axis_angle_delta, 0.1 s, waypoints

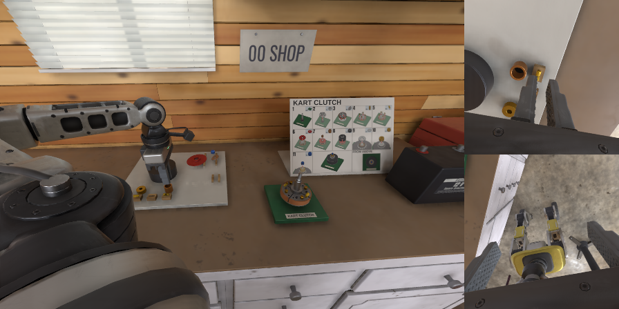R 325 -103 433, 0 0 -100, 0 -100 0, 110. L 207 510 100, 0 0 -100, -56 -83 0, 13. Base. Head 50 33. Camera 97 68 451, 54 64 -54, 77 -64 0

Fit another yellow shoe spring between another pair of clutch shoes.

right position: 0.0 0.0 0.0
left position: -1.3 1.1 -1.7; rotation: 0.16 0.13 -0.98 1.7
base: 0.0 0.0 0.0
head: -0.5 -0.2
